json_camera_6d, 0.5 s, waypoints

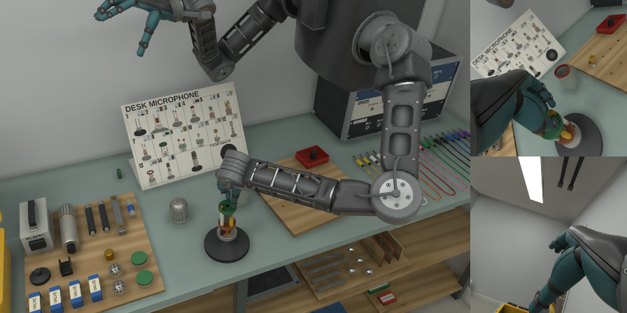R -258 -280 959, -58 81 -12, -57 -51 -64, 96, tips 15 -12 123, 21 106 124, 4 106 125, -13 107 122. L -8 119 1179, -1 79 61, 20 60 -77, 17, tips 15 -31 124, 24 -63 125, 6 -63 125, -10 -40 66. Base. Camera 1009, 2 -78 -62
{"right": {"position": [-0.258, -0.280, 0.959], "rotation": [0.578, 0.306, -0.756, -0.573, -0.508, -0.643], "gripper": 0.096, "thumb": [0.015, -0.012, 0.123], "index": [0.021, 0.106, 0.124], "middle": [0.004, 0.106, 0.125], "ring": [-0.013, 0.107, 0.122]}, "left": {"position": [-0.008, 0.119, 1.179], "rotation": [0.980, -0.115, 0.165, 0.201, 0.604, -0.771], "gripper": 0.017, "thumb": [0.015, -0.031, 0.124], "index": [0.024, -0.063, 0.125], "middle": [0.006, -0.063, 0.125], "ring": [-0.010, -0.040, 0.066]}, "base": [0.000, 0.000, 0.000]}

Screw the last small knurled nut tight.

{"right": {"position": [-0.258, -0.280, 0.959], "rotation": [0.577, 0.306, -0.757, -0.573, -0.508, -0.643], "gripper": 0.096, "thumb": [0.015, -0.012, 0.123], "index": [0.021, 0.106, 0.124], "middle": [0.004, 0.106, 0.125], "ring": [-0.013, 0.107, 0.122]}, "left": {"position": [-0.007, 0.119, 1.180], "rotation": [0.362, -0.574, 0.735, 0.932, 0.240, -0.271], "gripper": 0.017, "thumb": [0.015, -0.031, 0.124], "index": [0.024, -0.064, 0.125], "middle": [0.006, -0.063, 0.125], "ring": [-0.010, -0.040, 0.066]}, "base": [0.000, 0.000, 0.000]}
